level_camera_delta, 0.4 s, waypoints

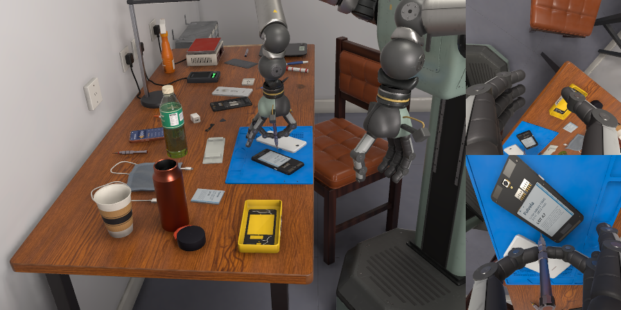R 70 706 1327, 1 100 9, -100 0 4, 5, tips 0 -13 129, 23 81 144, 0 10 131, -23 81 144. L 245 553 862, -16 98 -8, -90 -18 -40, 52, tips 0 36 145, 23 -34 146, 0 -34 146, -23 -34 146. Base. Camera 770, -4 49 87, 100 8 0

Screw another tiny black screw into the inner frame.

R501506501500524500495t500522483i500501500m500467467r500501500 L500500500500500500499t500500500i500500500m500500500r500500500 B500500500
